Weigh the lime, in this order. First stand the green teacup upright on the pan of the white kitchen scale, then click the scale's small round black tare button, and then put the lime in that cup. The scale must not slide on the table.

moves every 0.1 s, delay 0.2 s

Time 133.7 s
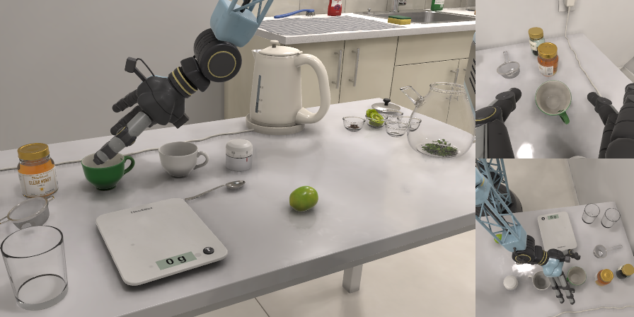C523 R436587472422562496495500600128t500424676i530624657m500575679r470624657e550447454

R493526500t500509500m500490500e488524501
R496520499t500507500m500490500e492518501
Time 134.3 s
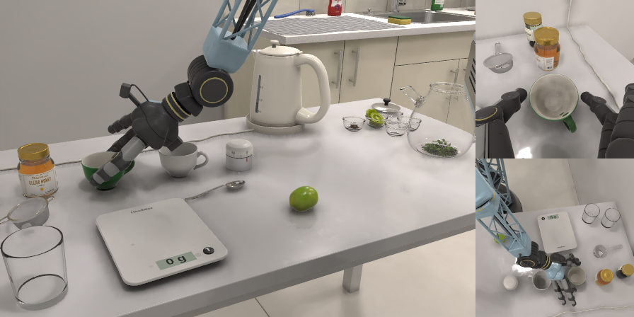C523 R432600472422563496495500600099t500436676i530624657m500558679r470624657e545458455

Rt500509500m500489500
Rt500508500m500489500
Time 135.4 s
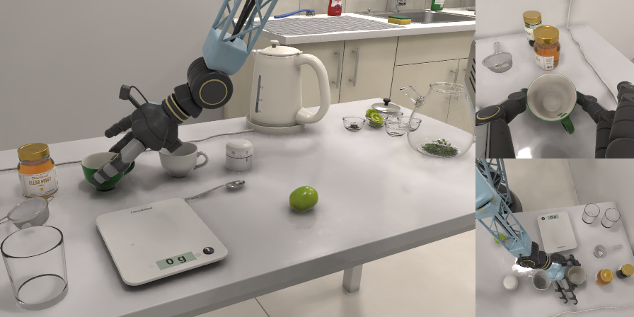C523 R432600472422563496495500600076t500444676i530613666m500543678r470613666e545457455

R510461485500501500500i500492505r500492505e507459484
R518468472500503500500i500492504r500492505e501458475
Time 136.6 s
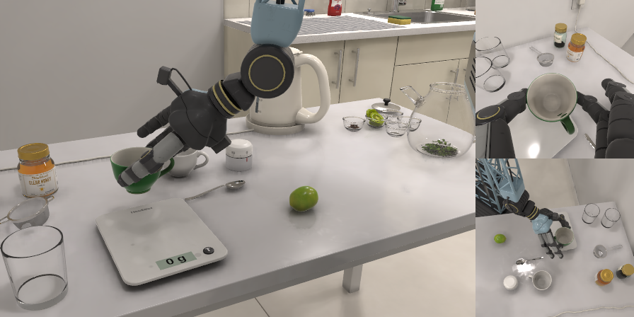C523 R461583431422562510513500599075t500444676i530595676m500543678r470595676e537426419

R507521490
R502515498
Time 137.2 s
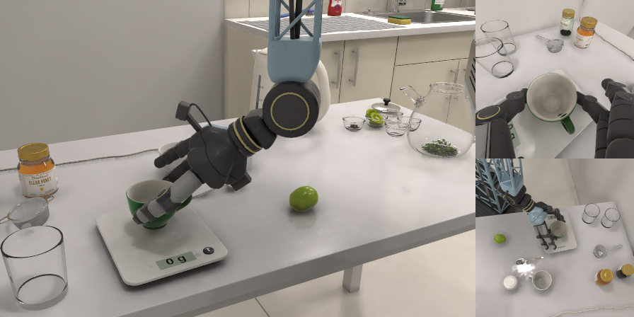C523 R466594423423562512515500599075t500444676i530595676m500543678r470595676e530435418

hold
R501500500
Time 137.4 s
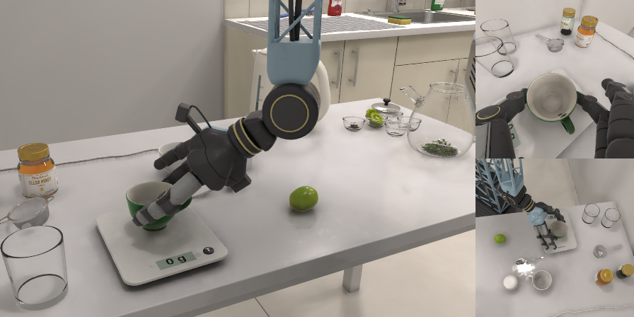C523 R466594423423562512515500599075t500444676i530595676m500543678r470595676e530435418

R501501500
R500503500
R500503500
R500503500
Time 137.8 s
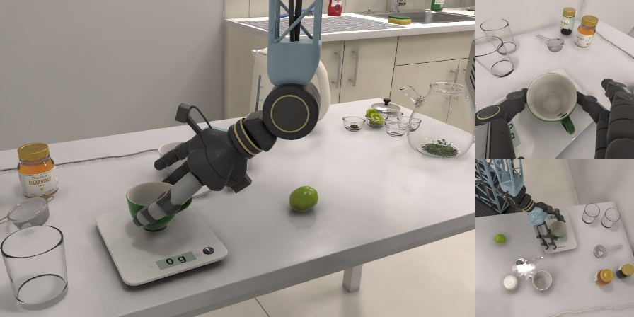C523 R466594423423562512515500599075t500444676i530595676m500543678r470595676e530436419

R501503500
R501503500
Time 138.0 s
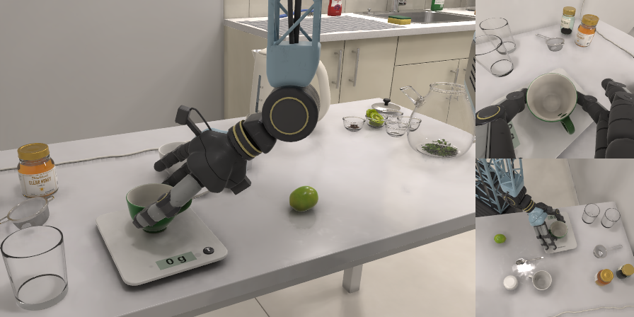C523 R466595423423562512515500599075t500444676i530595676m500543678r470595676e529437419

R500503500
R500499500
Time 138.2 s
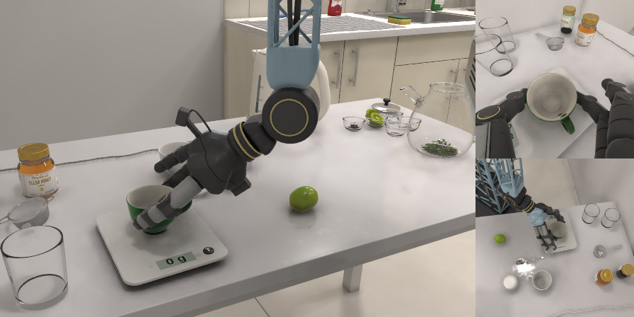C523 R466596423423562512515500599075t500444676i530595676m500543678r470595676e529437419

hold
hold
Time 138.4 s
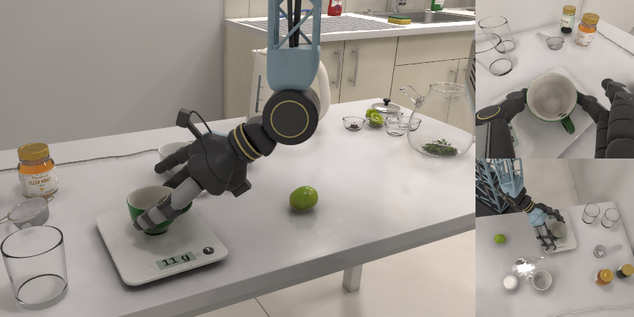C523 R466596423422562512515500599075t500444676i530595676m500543678r470595676e529437419

hold
hold
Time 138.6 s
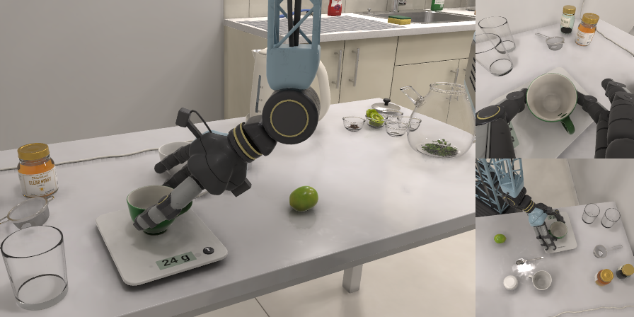C523 R466596423423562512515500599075t500444676i530595676m500543678r470595676e529437419

hold
Rt500511499m500484497
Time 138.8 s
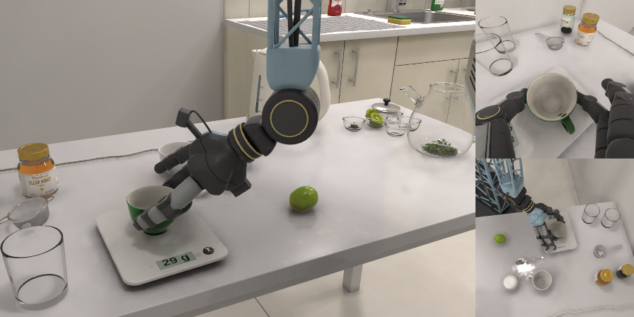C523 R466596423423562512515500599075t500444676i530595676m500543678r470595676e529437419

Rt500503500m500495500
Rt500499500m500501500
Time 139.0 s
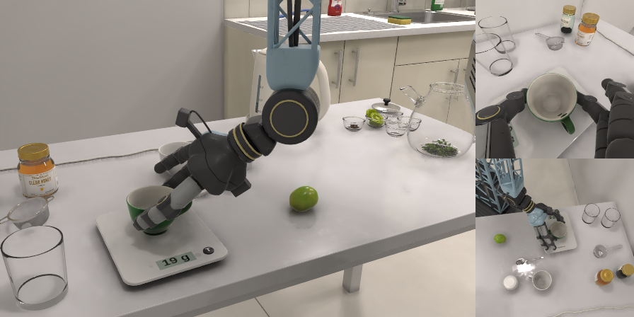C523 R466596423423562512515500599076t500444676i530595676m500543678r470595676e529437419

hold
Rt500499500
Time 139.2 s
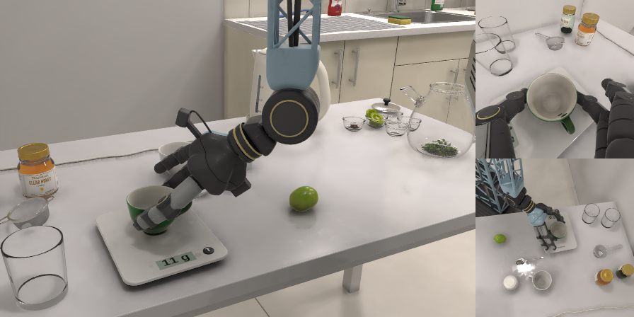C523 R466596423423562512515500599077t500443676i530595676m500544678r470595676e529437419

R500499500m500501500
R500498500t500497501m500503500
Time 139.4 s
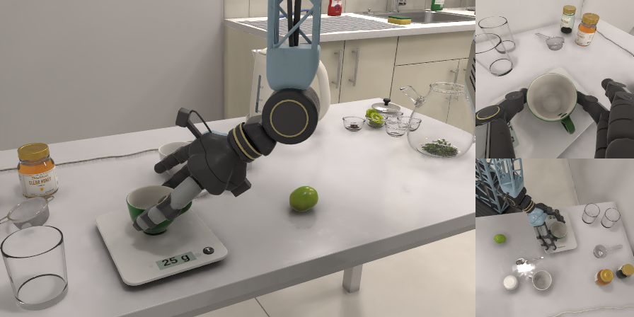C523 R466596423423562512515500599079t500442676i530595676m500545678r470595676e529437419

R501496500t500488501i500511494m500509500r500511494
R504491499t500484500i500517491m500511500r500517491
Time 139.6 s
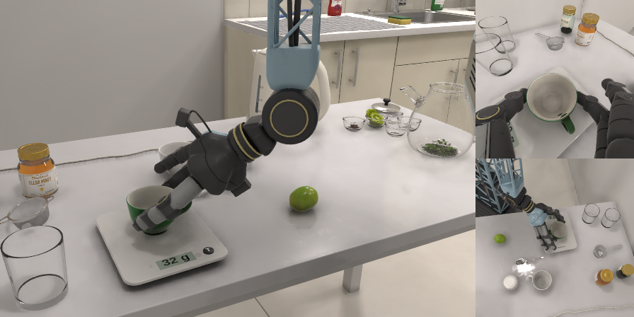C523 R466596423423562512515500599081t500442676i530595676m500546678r470595676e529437419

R508486499t500488499i500517490m500512500r500520488
R517480498501499499500i500515490m500510500r500516489
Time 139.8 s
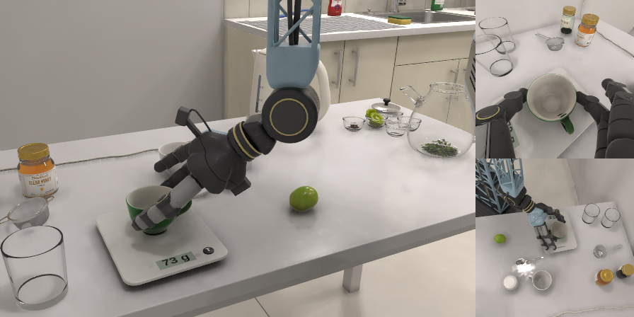C523 R466595423423562512515500599092t500435677i530600673m500551678r470601674e530435419

R526477498502499498500i500513490r500512490e514474493
R537487498505497496500t500500499i500510492r500508493e509481491
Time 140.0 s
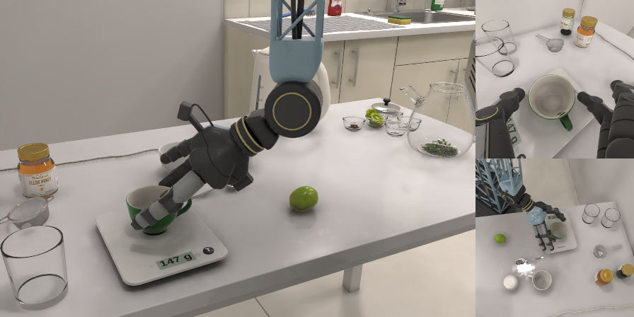C523 R468591423423562512515500599107t500428677i530612667m500558678r470613666e533431419

R543503498508495495500i500506495r500505496e500495493
R541518500508495494500t500502500r500503498e492510497
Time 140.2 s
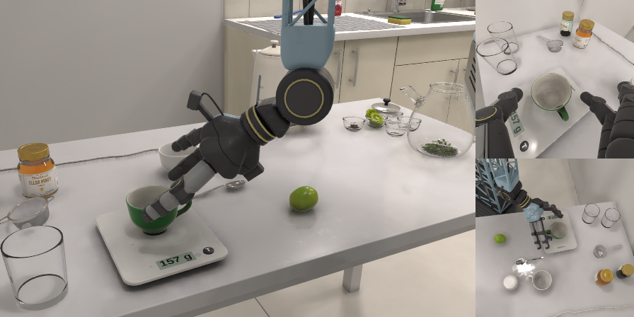C523 R475586422424563512514498599113t500426676i530620661m500562678r470620660e535426417

R533525500506496495500t500502500i500502499e486520500
R520523499504498497500t500503500
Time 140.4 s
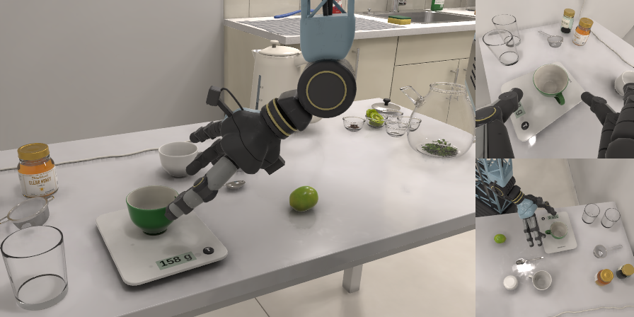C523 R484588422426566513510491599112t500427676i530623658m500562678r470624657e534428416

R509519500t500503500
R503513500t500503500
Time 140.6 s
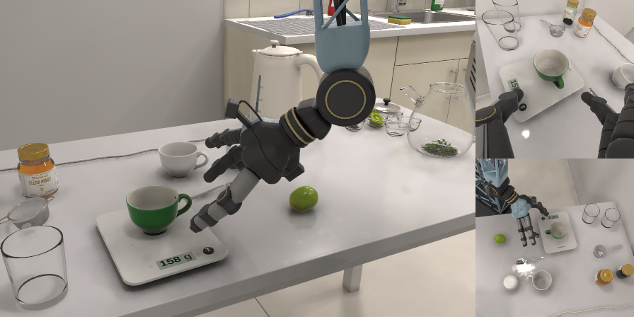C523 R491594422428568514507487599111t500428676i530625657m500562678r470625657e531433416

R501508500t500503500
Rt500504500
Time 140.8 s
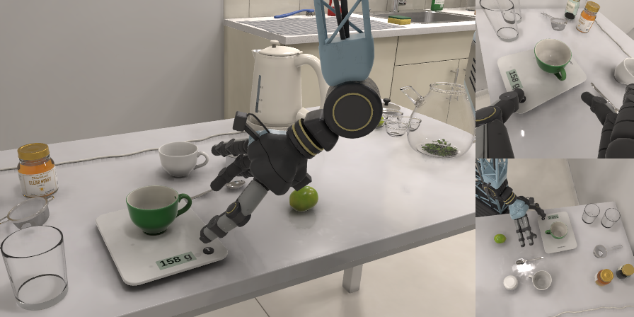C523 R492598422428568515507486599109t500430676i530625657m500562678r470625657e529436417

hold
Rt500503500
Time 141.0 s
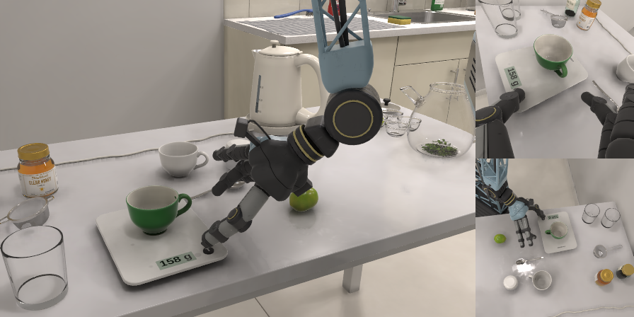C523 R492599422428568515507486599108t500431676i530625657m500562678r470624657e529437418

hold
hold
R501502500t500501500
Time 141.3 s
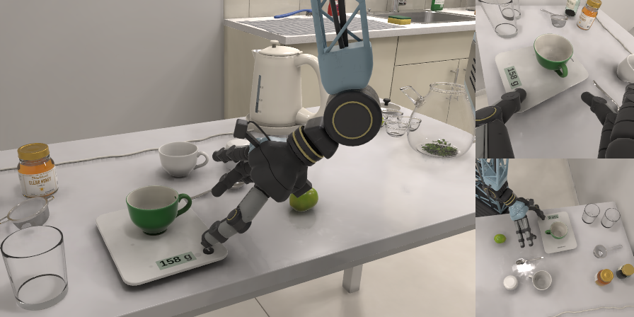C523 R492599422428568515507486599105t500434676i530625657m500562678r470624657e529437418

R501505500
R500506500
R500505500
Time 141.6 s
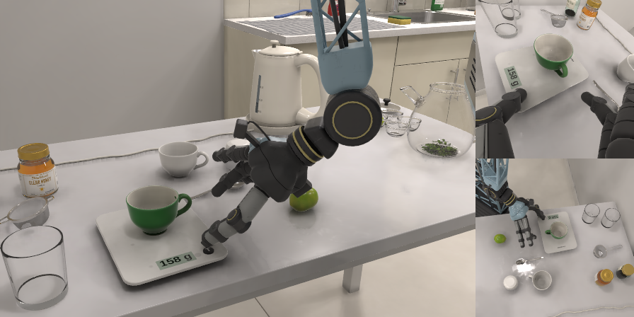C523 R492600422428568515507486599105t500434676i530625657m500562678r470624657e528438418

R500505500
R500507500
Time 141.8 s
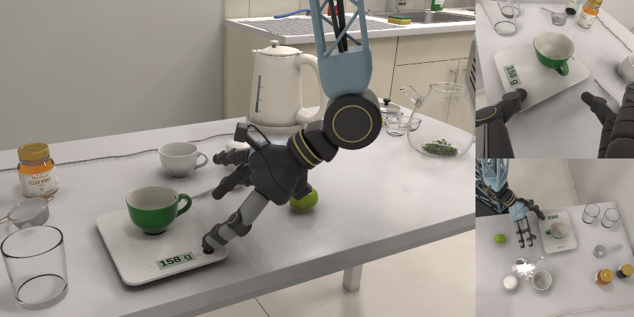C523 R492601422428568515507486599104t500435676i530625657m500562678r470624657e528439418

R500500500
hold
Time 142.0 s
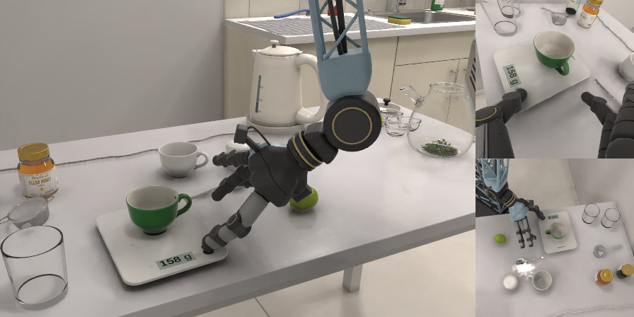C523 R492601422428568514507487599104t500435676i530625657m500562678r470624657e528440420

R500499500
hold
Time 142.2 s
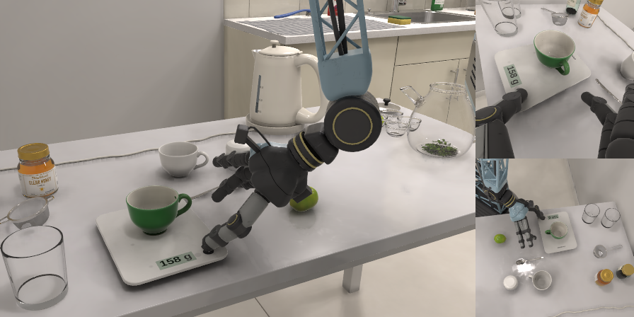C523 R492601422428568514507487599104t500435676i530625657m500562678r470624657e528439420

hold
hold
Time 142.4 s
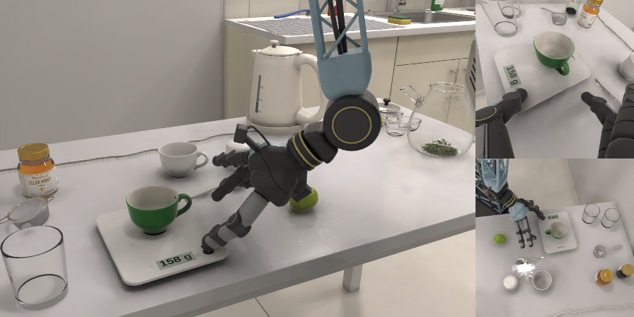C523 R492601422428568514507487599104t500435676i530625657m500562678r470624657e528439419

R503491502t500502500m500499499
R508481504500499500500t500505500m500496499
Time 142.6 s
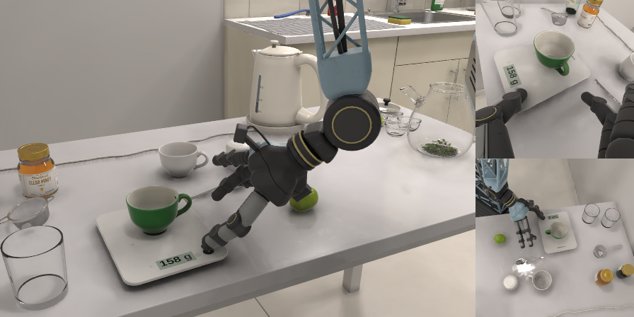C523 R492601422428568514507486599104t500435676i530625657m500562678r470624657e528439419

R520475511500497500500m500495500e521474509
R532476518499495499500m500494500e528475519
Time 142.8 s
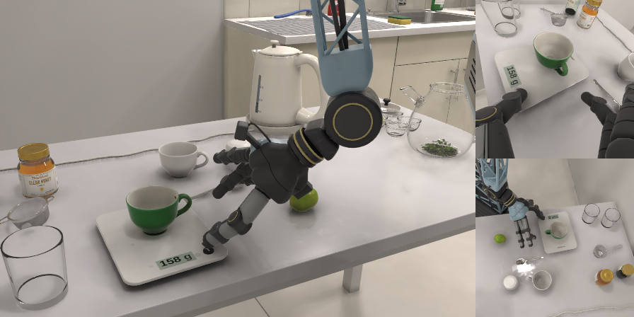C523 R493597423428568514506486599101t500437676i530625657m500561678r470624657e531435420

R539481522498493499500t500503500e533481530
R544486525497492500500e535486537
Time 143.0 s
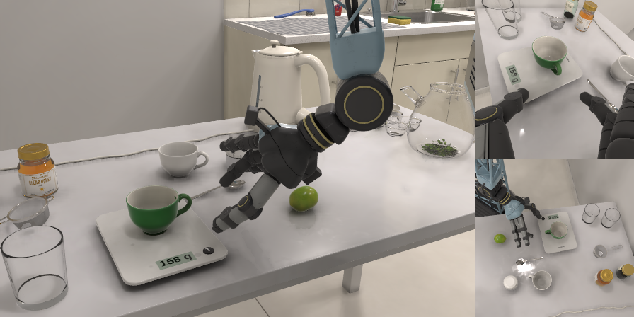C523 R499592427428568512503486599095t500439676i530625657m500557678r470624657e536430423

R545489526497491500500t500503500e538490539
R546490526497490500500t500500501m500497500e539490538
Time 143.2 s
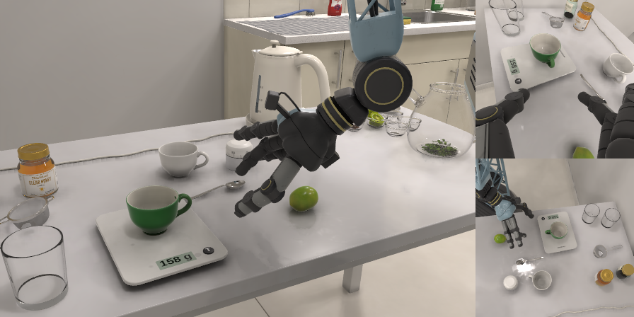C523 R508589432428569506497488599091t500440676i530625657m500555678r470624657e543426430

R546489526496490499500t500505500i500497502m500489500r500498502e541489533
R545490526496491499500t500501500i500500499m500501500r500500499e539490529
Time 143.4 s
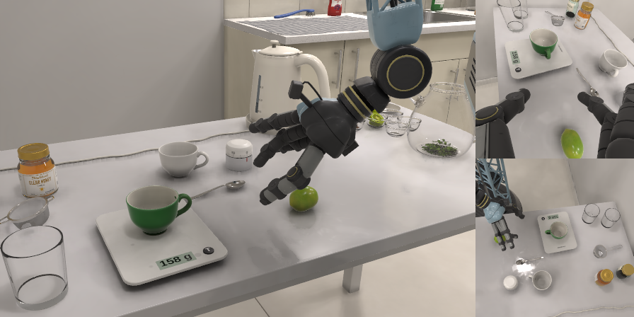C523 R518587437427569500490490599090t500441676i530625657m500554678r470624657e551424438

R543495526497493500500t500501500i500501499e534496527
R538501524498495500500r500502498
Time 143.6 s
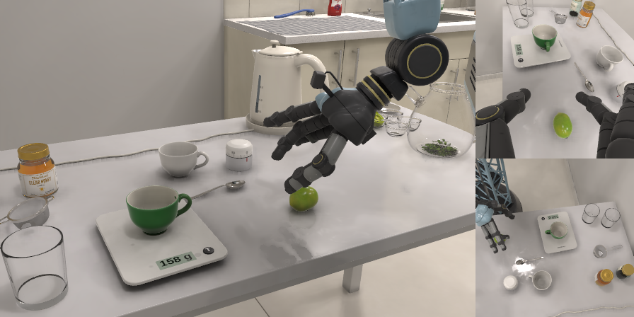C523 R527584443428569494484492598083t500443676i530622658m500549678r470623659e559422444

R524509516499497500500m500502500r500505496
R509514508
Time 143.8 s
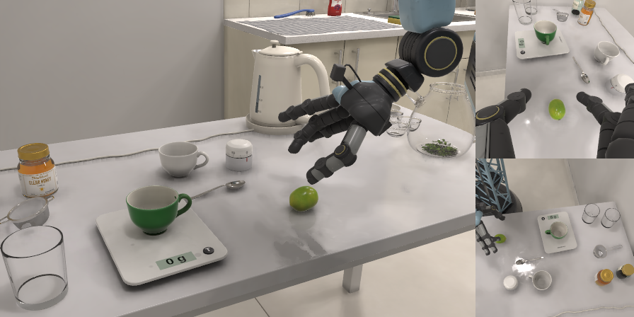C523 R536585448428569490480493598088t500443676i530625657m500554678r470620661e565423449

R500514502r500503497
R498508501
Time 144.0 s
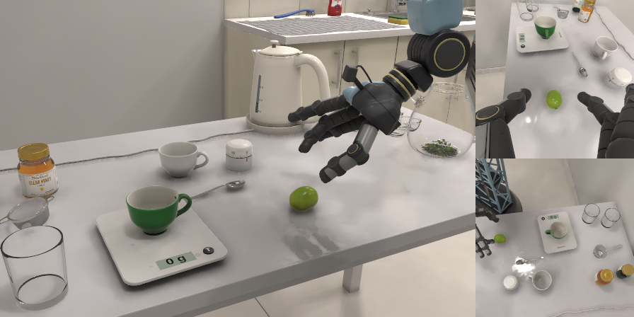C523 R538587450428569489479494598089t500443676i530625657m500555678r470624657e566426453

R500503500
hold
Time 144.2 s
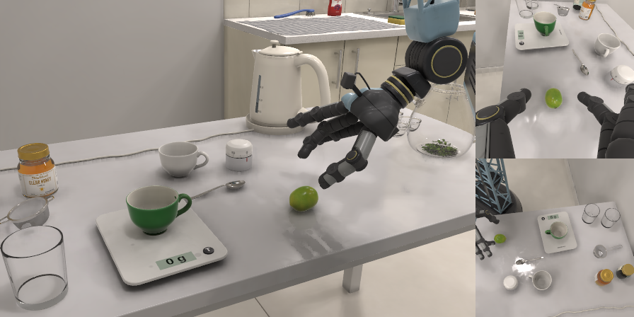C523 R538589450428569489479494598089t500443676i530625657m500555678r470625657e566428454

hold
hold
R497511500t500503500m500496500
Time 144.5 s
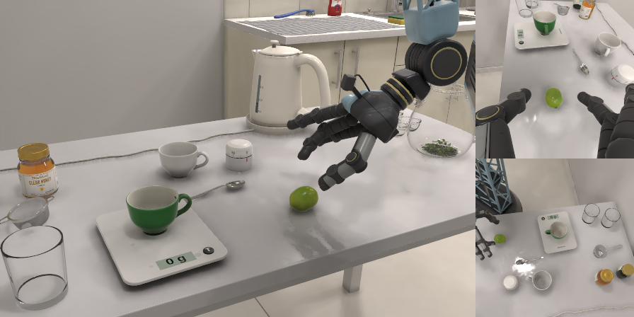C523 R538590450429569489479494598089t500443676i530625657m500555678r470625657e566428454

R493523501t500507500m500493500e487523509
R492529501t500510500m500490500e484530510
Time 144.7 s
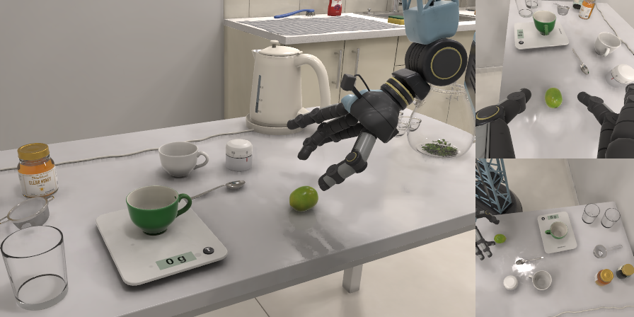C523 R538591450429569489479494598088t500443676i530625657m500554678r470625657e565429455

R494527500t500511500m500489500e487528510
R497520500t500511500m500489500e491521508
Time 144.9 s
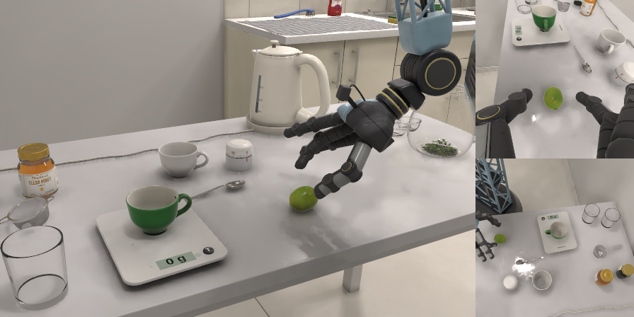C523 R536597450429569489479494598077t500448676i530625657m500548678r470625657e561436457

R498513500t500512500m500488500
R498506499t500512500m500488500
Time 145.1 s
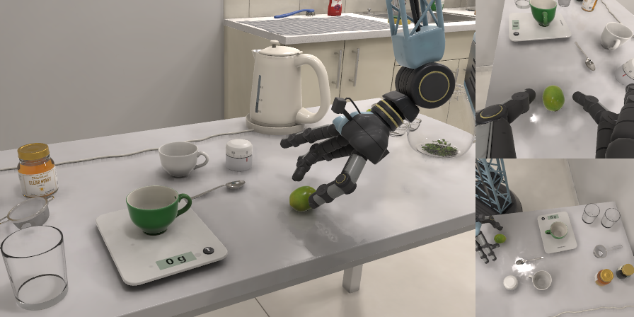C523 R535602450428569489479494598064t500454676i530625657m500542678r470625657e560441459

Rt500512500m500488500
Rt500512500m500489500
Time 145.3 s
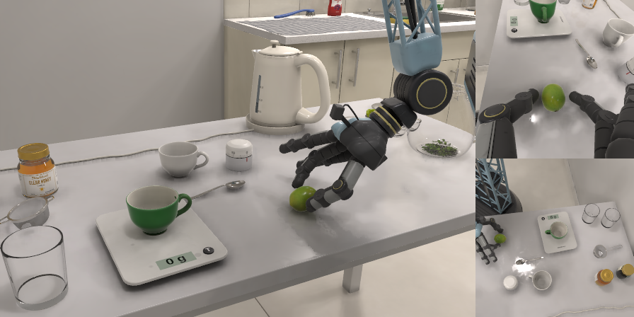C523 R534604450428569489479494598050t500461676i530625657m500534678r470625657e559443460

R501500500t500512499m500489500
Rt500503498i500499501m500495498r500499501
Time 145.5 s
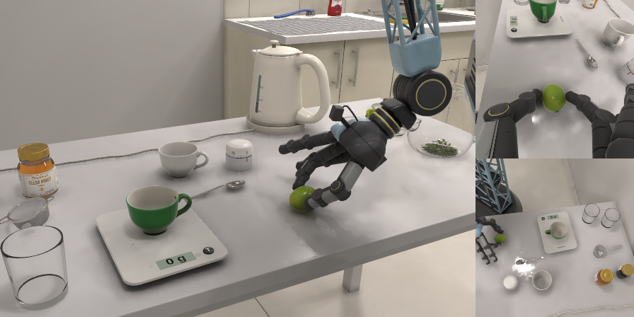C523 R534604450428569489479494598040t500466677i530625657m500529678r470625657e559443460

Rt500505498i500493506m500489496r500493506
Rt500508497m500484494
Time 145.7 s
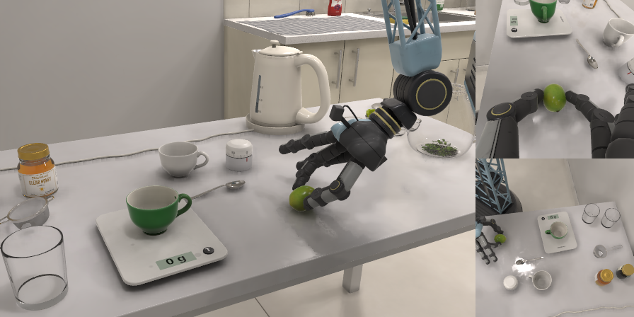C523 R534604450428569489479494598038t500468677i530625657m500529679r470625657e559443460

Rt500509497i500492506m500486495r500492506
Rt500511497i500492506m500485496r500492506
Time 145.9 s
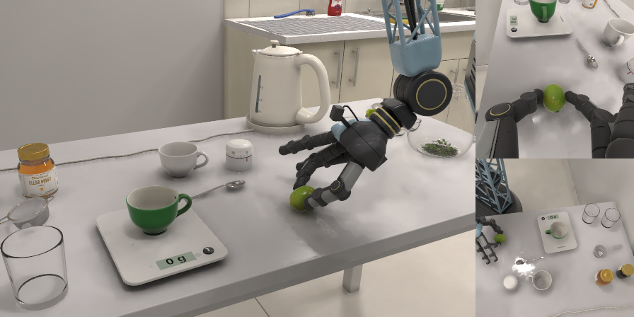C523 R534604450429569489479494598037t500467676i530620661m500528678r470620661e559443460

Ri500492506r500492506
R500498500i500492505r500492505
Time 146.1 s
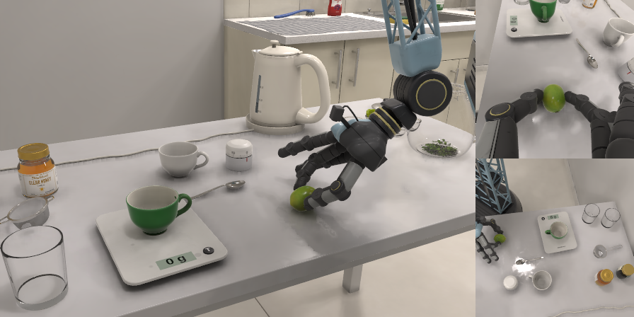C523 R534604450429569489479494598037t500467676i530615664m500527677r470615664e559443460

R500490500i500492505r500492505
R498481499i500492505r500492505
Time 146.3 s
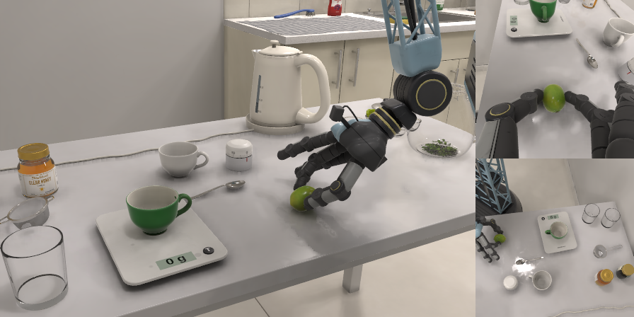C523 R534604450429569489479494598037t500467676i530610668m500527678r470610668e559443460

R491469496i500492505r500492505
R483463492500501500500i500492504r500492504e502460472
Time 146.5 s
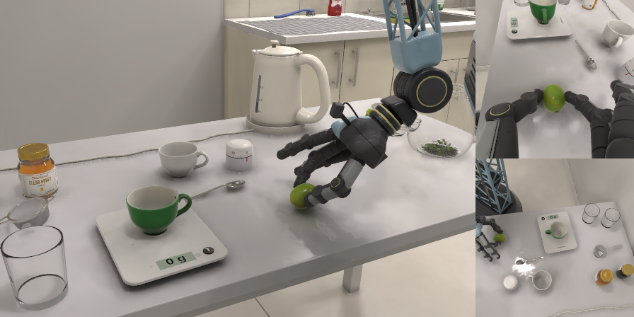C523 R534600450429569489479494598037t500467676i530605671m500527678r470606671e560438458

R470467487499503501500e495465468
R460476483499505501500i500496502r500495502e489476468
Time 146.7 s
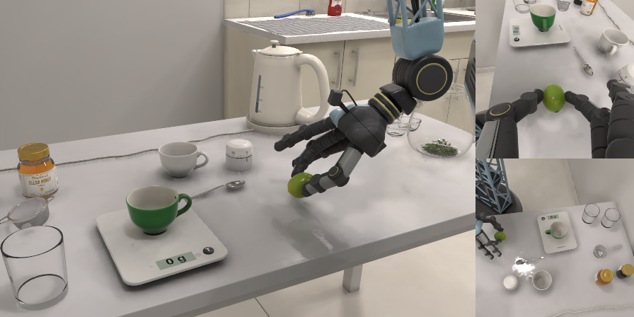C523 R531592449428569490480494598037t500467676i530600674m500527678r470600674e561430453

R453485482498507502500i500496501r500496502e484485471
R452488481498508502500e481490472
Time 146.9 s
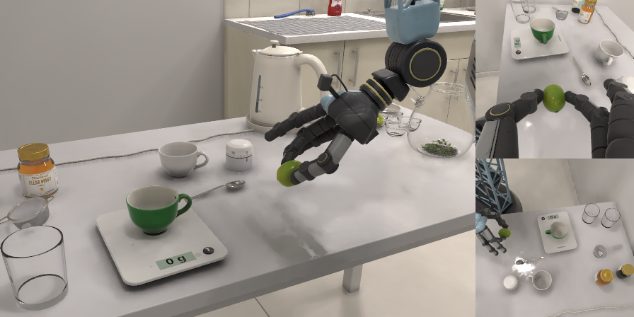C523 R522587445428569492484495598037t500468676i530597675m500527678r470597675e559424446

R451490480499508502500e481493472
R451490480499509503500e481494471
